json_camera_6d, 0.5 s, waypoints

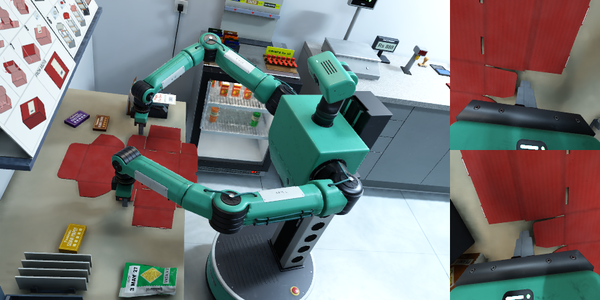R -364 -83 1538, -20 70 68, 3 70 -71, 0. L -351 186 1248, -20 74 64, 4 66 -75, 0. Base. Camera 1052, 20 -72 -66
{"right": {"position": [-0.364, -0.083, 1.538], "rotation": [0.980, 0.123, 0.155, 0.025, 0.702, -0.712], "gripper": 0.000}, "left": {"position": [-0.351, 0.186, 1.248], "rotation": [0.979, 0.122, 0.162, 0.043, 0.657, -0.753], "gripper": 0.000}, "base": [0.000, 0.000, 0.000]}

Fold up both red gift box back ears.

{"right": {"position": [-0.360, -0.082, 1.504], "rotation": [0.981, 0.122, 0.153, 0.060, 0.554, -0.830], "gripper": 0.000}, "left": {"position": [-0.348, 0.152, 1.253], "rotation": [0.979, 0.124, 0.165, 0.004, 0.787, -0.617], "gripper": 0.000}, "base": [0.000, 0.000, 0.000]}
